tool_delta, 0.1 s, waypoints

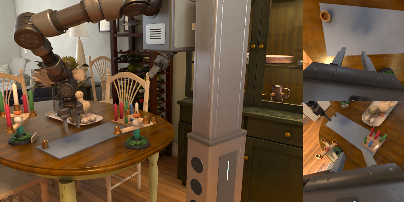R -7 197 1442, -63 76 -11, -18 0 98, 53. L -383 412 1178, -6 97 22, 77 -10 63, 48. Base. Camera 525, 0 23 97, 100 0 0

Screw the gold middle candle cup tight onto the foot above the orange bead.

R500500499501500499500 L546437523510488476500 B500500500
